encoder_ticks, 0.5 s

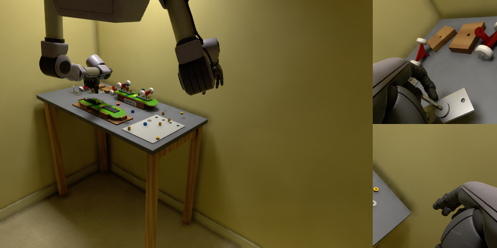R joints -36 30 139 9 -65 24, 306 -329 1006, 0 0 -100, 100 0 0, 96, tips 15 -12 123, 26 105 124, 5 106 125, -16 106 122, -40 102 103. L joints -13 0 93 -34 -60 66, 370 353 839, 1 1 -100, -60 -80 -1, 15, tips 15 -25 109, 23 -65 110, 5 -45 64, -12 -42 56, -28 -40 51. Torso joints 764. Base. Camera -797 -593 1348, 86 27 -43, 34 -94 8
1642,2386,3631,2156,1312,2327,96,15,-12,123,26,105,124,5,106,125,-16,106,122,-40,102,103,1895,2051,3104,1659,1370,2794,15,15,-25,109,23,-65,110,5,-45,64,-12,-42,56,-28,-40,51,764,0,0,2048

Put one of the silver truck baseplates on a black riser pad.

1642,2385,3631,2155,1312,2326,96,15,-12,123,26,105,124,5,106,125,-16,106,122,-40,102,103,1725,2104,3302,1925,1519,2330,0,16,-32,106,23,-59,107,5,-45,64,-12,-42,56,-27,-40,51,764,0,0,2048
